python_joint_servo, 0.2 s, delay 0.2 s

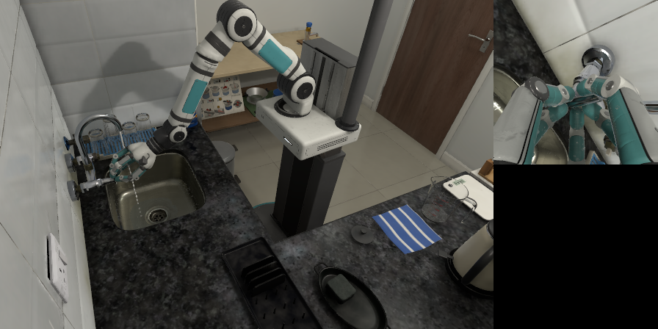R joints 4 39 114 -6 -34 84, 752 -33 1019, 88 -1 -48, 7 -99 13, 15, tips 0 -16 144, 19 -10 146, 9 13 144, -7 12 144, -18 -5 144. Torso joints 763. Base. Camera 797 885 1804, -39 -64 -66, -87 49 5
arm.servo_j([0.069, 0.680, 1.982, -0.100, -0.592, 1.471])
arm.gripper.move(0.015)
arm.move_thumb(0.000, -0.016, 0.144)
arm.move_index(0.019, -0.010, 0.146)
arm.move_middle(0.009, 0.013, 0.144)
arm.move_ring(-0.007, 0.012, 0.144)
arm.move_little(-0.018, -0.005, 0.144)
torso.move(0.763)
base.move(0.000, 0.000, 0.000)

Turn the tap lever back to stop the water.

arm.servo_j([0.189, 0.746, 1.940, -0.549, -0.758, 2.162])
arm.gripper.move(0.011)
arm.move_index(0.014, -0.004, 0.143)
arm.move_middle(0.007, 0.010, 0.142)
arm.move_ring(-0.007, 0.009, 0.142)
arm.move_little(-0.013, -0.004, 0.143)
